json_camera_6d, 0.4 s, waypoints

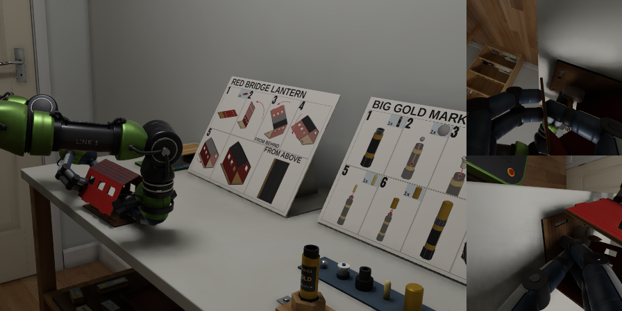R -213 147 1146, -46 49 74, -41 -86 31, 0, tips 0 30 137, 12 29 155, -12 28 155. L -333 75 1209, 33 75 -58, 76 15 63, 0, tips 0 7 127, 12 -10 131, -12 -7 130. Base. Camera 1236, 2 -97 -26
{"right": {"position": [-0.213, 0.147, 1.146], "rotation": [-0.787, 0.155, -0.597, -0.406, -0.859, 0.312], "gripper": 0.000, "thumb": [0.000, 0.030, 0.137], "index": [0.012, 0.029, 0.155], "middle": [-0.012, 0.028, 0.155]}, "left": {"position": [-0.333, 0.075, 1.209], "rotation": [-0.557, 0.649, 0.518, 0.761, 0.149, 0.631], "gripper": 0.000, "thumb": [0.000, 0.007, 0.127], "index": [0.012, -0.010, 0.131], "middle": [-0.012, -0.007, 0.130]}, "base": [0.000, 0.000, 0.000]}

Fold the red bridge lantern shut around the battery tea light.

{"right": {"position": [-0.216, 0.160, 1.149], "rotation": [-0.790, 0.142, -0.597, -0.412, -0.843, 0.346], "gripper": 0.000, "thumb": [0.000, 0.035, 0.134], "index": [0.012, -0.001, 0.148], "middle": [-0.012, -0.003, 0.147]}, "left": {"position": [-0.327, 0.089, 1.219], "rotation": [-0.437, 0.566, 0.699, 0.776, -0.157, 0.611], "gripper": 0.000, "thumb": [0.000, -0.006, 0.119], "index": [0.012, 0.005, 0.118], "middle": [-0.012, 0.001, 0.126]}, "base": [0.000, 0.000, 0.000]}
